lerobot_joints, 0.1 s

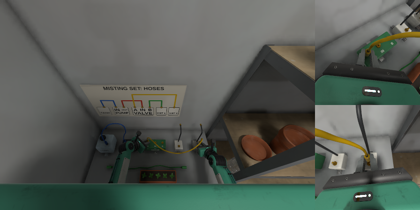R joints -19 13 0 97 25 -27 -15, 481 -308 870, 77 12 -63, 15 -99 -1, 15. L joints -9 -6 -3 91 32 -52 -58, 496 77 864, 49 -52 -70, -72 -70 1, 15. Torso joints 917. Base. Head 0 49. Camera 131 -1 1705, 65 0 -76, 0 -100 0
{"right_j1.pos": -18.9, "right_j2.pos": 12.8, "right_j3.pos": -0.1, "right_j4.pos": 96.7, "right_j5.pos": 24.7, "right_j6.pos": -27.4, "right_j7.pos": -15.0, "right_grip.pos": 14, "left_j1.pos": -8.9, "left_j2.pos": -6.2, "left_j3.pos": -3.1, "left_j4.pos": 90.7, "left_j5.pos": 31.6, "left_j6.pos": -52.3, "left_j7.pos": -58.3, "left_grip.pos": 14, "t1.pos": 916.9, "forward.pos": 0.0, "left.pos": 0.0, "turn_left.pos": 0.0, "pan.pos": 0.1, "tilt.pos": 49.1}

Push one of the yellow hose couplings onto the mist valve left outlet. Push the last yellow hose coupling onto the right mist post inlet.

{"right_j1.pos": -19.8, "right_j2.pos": 13.0, "right_j3.pos": -0.1, "right_j4.pos": 96.9, "right_j5.pos": 24.9, "right_j6.pos": -26.8, "right_j7.pos": -15.1, "right_grip.pos": 0, "left_j1.pos": -9.0, "left_j2.pos": -6.1, "left_j3.pos": -3.1, "left_j4.pos": 91.0, "left_j5.pos": 32.0, "left_j6.pos": -52.3, "left_j7.pos": -58.4, "left_grip.pos": 0, "t1.pos": 917.2, "forward.pos": -0.1, "left.pos": -0.1, "turn_left.pos": 0.0, "pan.pos": 0.2, "tilt.pos": 49.1}
